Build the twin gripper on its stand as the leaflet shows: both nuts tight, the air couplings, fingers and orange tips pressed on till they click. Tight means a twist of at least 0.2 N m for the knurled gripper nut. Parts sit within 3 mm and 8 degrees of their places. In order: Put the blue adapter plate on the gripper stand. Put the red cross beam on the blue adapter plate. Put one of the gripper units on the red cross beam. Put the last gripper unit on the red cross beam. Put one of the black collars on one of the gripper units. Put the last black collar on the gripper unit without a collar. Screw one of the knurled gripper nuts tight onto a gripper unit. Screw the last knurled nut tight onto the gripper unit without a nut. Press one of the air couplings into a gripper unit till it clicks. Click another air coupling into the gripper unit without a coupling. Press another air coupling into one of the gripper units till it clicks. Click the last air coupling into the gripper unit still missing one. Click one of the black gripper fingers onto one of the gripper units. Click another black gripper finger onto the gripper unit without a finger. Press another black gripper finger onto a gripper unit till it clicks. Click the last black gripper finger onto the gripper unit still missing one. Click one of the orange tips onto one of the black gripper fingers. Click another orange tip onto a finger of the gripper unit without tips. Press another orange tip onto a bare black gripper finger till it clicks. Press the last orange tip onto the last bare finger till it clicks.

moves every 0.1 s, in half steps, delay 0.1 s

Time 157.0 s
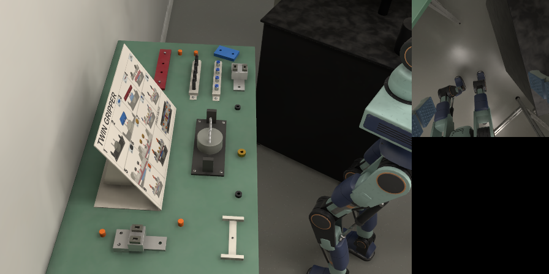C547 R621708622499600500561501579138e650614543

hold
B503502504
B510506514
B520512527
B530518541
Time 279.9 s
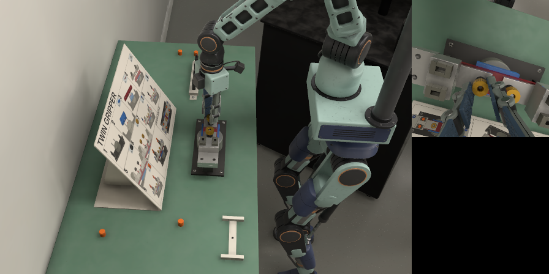C547 R509755515501600500548500412025e571625499

R500500500500444500500
R500500500500412500500
R500500500500400500500
R500500500500398500500
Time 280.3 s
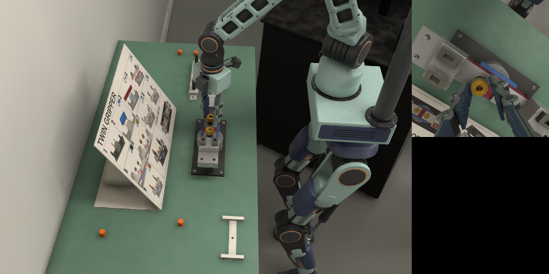C547 R510755515501600500584500446032e570623505

R499500502498396499500
R500500500498396499500
R500500500500398500500
R500500500500396500500
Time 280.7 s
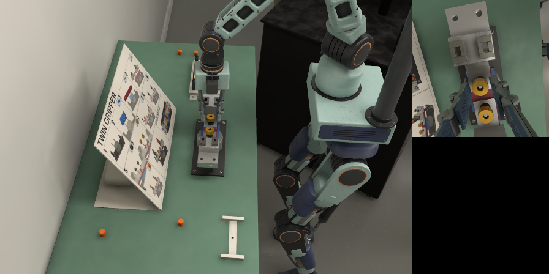C547 R510755515500600500598500522032e570621511

R500500500498396499500
R500500500498396499500
R500500500500398500500
R500500500500398500500
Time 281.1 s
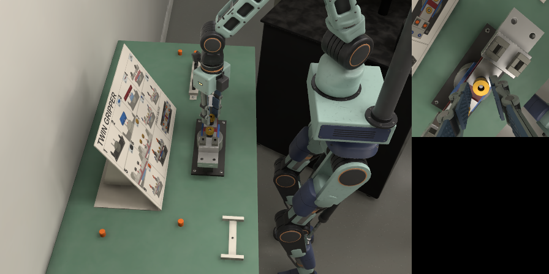C547 R510755515500600500552500585032e569620517

R500500500500396500500
R500500500500396500500
R500500500501396498500
R500500500501396498500
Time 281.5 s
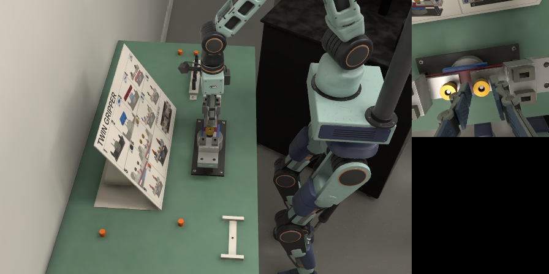C547 R510755515500600500475500597032e568620521

R500500500498396499500
R500500500498398499500
R499500502500398500500
R500500500500396500500
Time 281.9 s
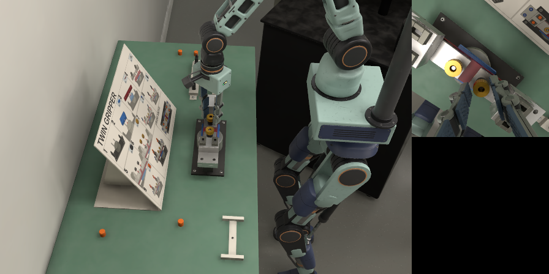C547 R510755515501600500413501550032e567620526

R500500500500396500500e499500513
R500500500500398500500
R500500500498396499500
R499500502498398499500
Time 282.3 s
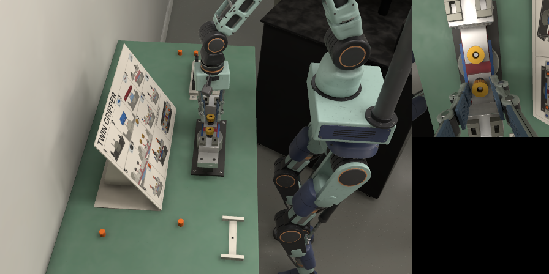C547 R510755515500600500404500473032e567620530

R500500500500396500500
R501500498500396500500
R500500500500394500500
R499500502500402500500
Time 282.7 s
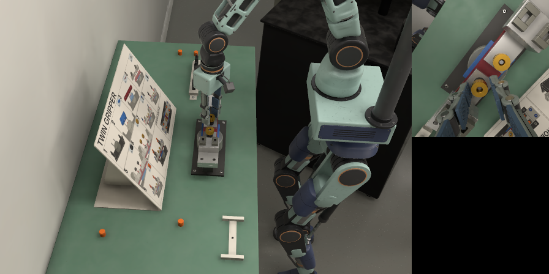C547 R510755515500600500452500412032e566621534

R500500500500440500500
hold
hold
R500500500500502500486
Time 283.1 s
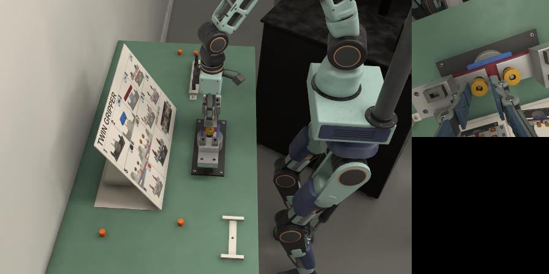C547 R509755515500600500487500401032e565621536

hold
hold
hold
hold
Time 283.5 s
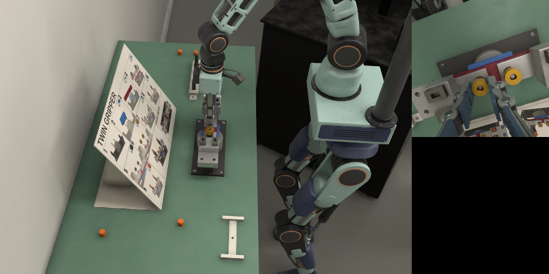C547 R510755515500600500486500401025e565621536

hold
R501500498500506500491
R501500498500544500500
R501500498500586500500
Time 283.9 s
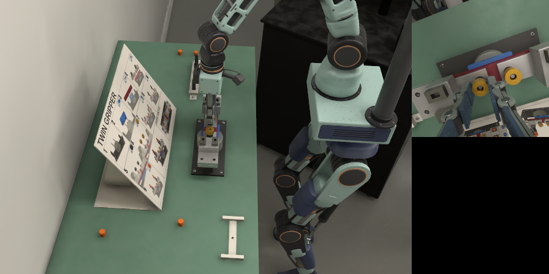C547 R510755515500600500481500402024e565621535

R501500498500604500500
R501500498500606500500
R502500496500608500500
R500500496500606500500e506498472
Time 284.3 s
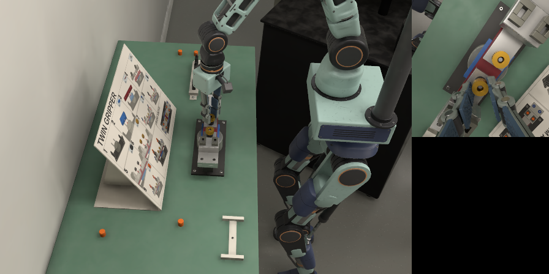C547 R510755515501600500417501444024e566620531

R500500496500606500500
R500500496502606501500
R500500496500606500500
R500500496499606502500
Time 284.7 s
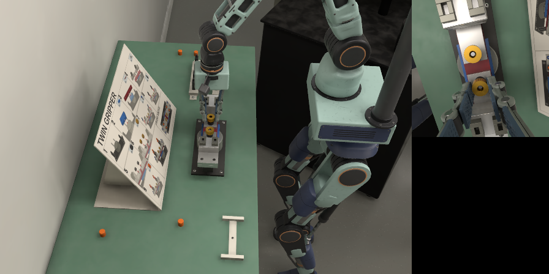C547 R510755515501600501402501521024e567620526

R500498496499606502500
R499498497500606500500
R499498497500608500500
R499498497499606502500
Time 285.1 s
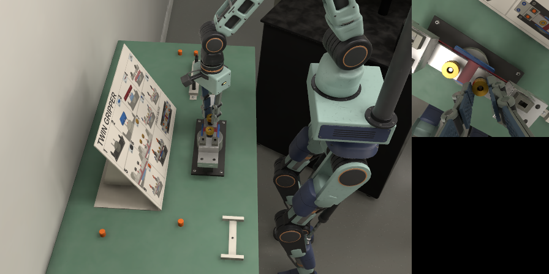C547 R510755515501600500447500585024e568620522

R499498497501606503500
R499498497502606501500
R499498497500606500500
R499498497500606500500
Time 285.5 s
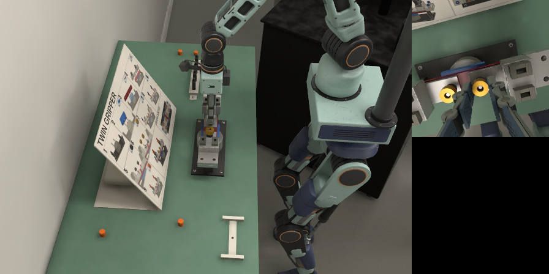C547 R510755515501600500525500597024e568621518

R499498497502606501500e505502469
R499498497502606501500
R499498497502606501500
R501498498500606500500
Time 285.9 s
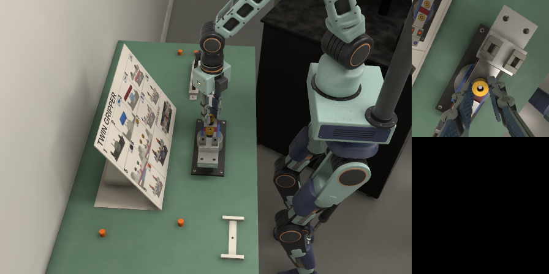C547 R510755515501600500587499549024e569621512

R501498498500606500500
R501498498502606501500
R501498498502606501500
R501498498500606500500
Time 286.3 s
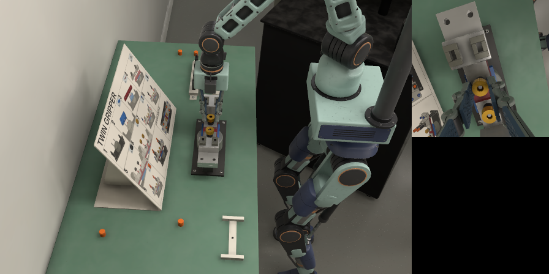C547 R509755515501600500596499471024e570623506

R501498498500606500500
R501498498502598501500
R501498498502560501500
R501498498500522500500
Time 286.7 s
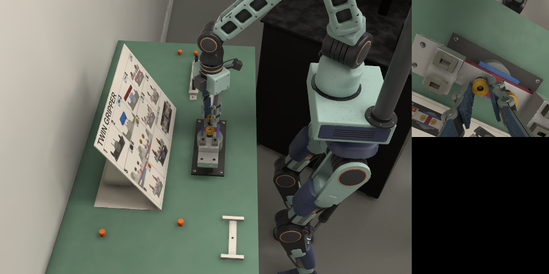C547 R509755515501600500551500414024e570624500

hold
hold
R501498498500490500510
R501500498500478500509
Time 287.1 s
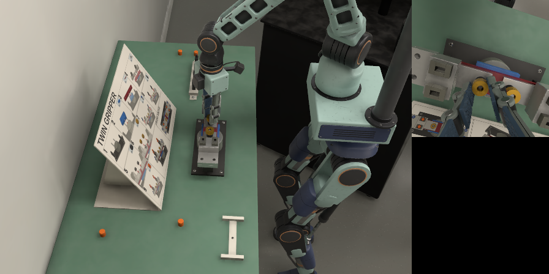C547 R509755515501600500548500412024e570624500

R501500498500444500500
R502500501500412500500
R501500503498398499500
R500500500498396499500
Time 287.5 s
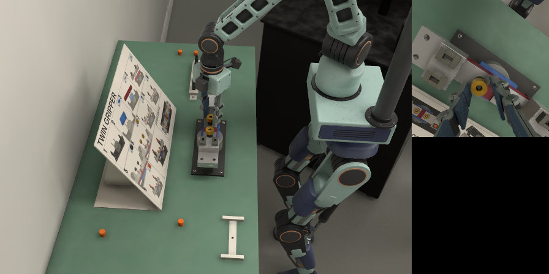C547 R510755515501600501584500445033e570623506

R500500500498396499500e498494523
R500500500500396500500
R500500500500396500500
R500500500498396499500
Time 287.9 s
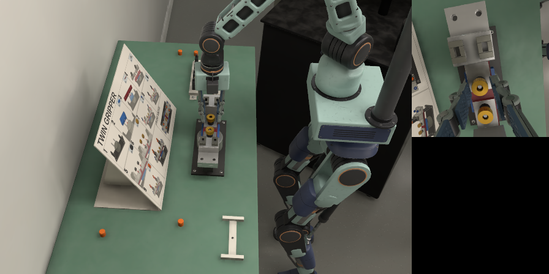C547 R510755515500600501597500522033e569621511

R500500500498396499500
R500498500500396500500
R500500500500396500500
R500500500500396500500
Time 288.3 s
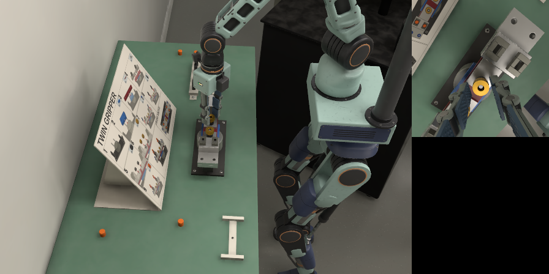C547 R510755515500600500552500585033e569621517

R500500500500398500500
R500500500499398497500
R500500500499396497500
R500500500500396500500
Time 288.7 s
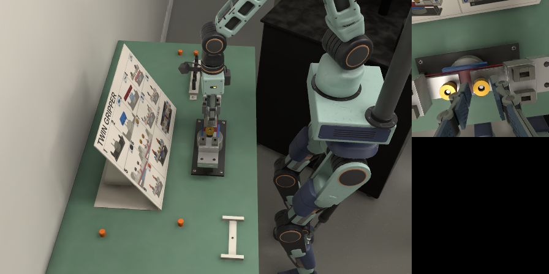C547 R510755515501600500476500597033e568620522

R500500500500396500500
R500500500500398500500
R497500501498398499500
R500500500498396499500
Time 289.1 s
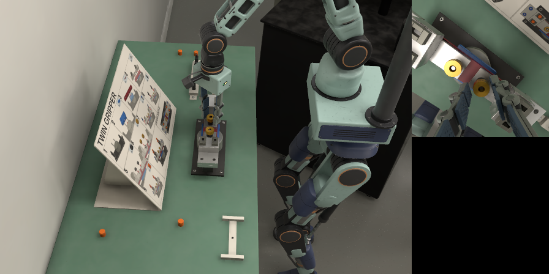C547 R510755515500600500419500559033e567620525

R500500500500396500500
R500500500500394500500
R500500500500396500500e497500512
R500500500500396500500
